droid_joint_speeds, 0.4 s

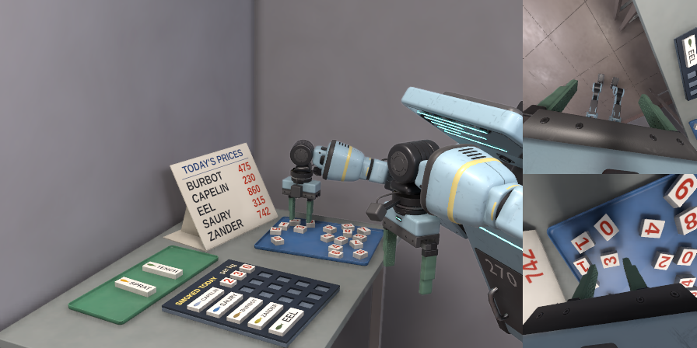R joints -15 75 59 74 75 -101 -72, 285 -754 52, 1 0 -100, -68 74 0, 46. L joints 145 23 -89 101 -63 96 -100, 428 62 249, 0 0 -100, 0 -100 0, 110. Torso joints 392. Base. Camera 1025 956 741, -32 -90 -28, -94 33 0

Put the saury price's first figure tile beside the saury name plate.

[0.00, -0.03, -0.09, 0.01, 0.01, 0.09, 0.01, 0.58, 0.00, 0.00, 0.00, 0.00, 0.00, 0.00, 0.00, 0.00, 0.000, 0.000, 0.000, 0.000]
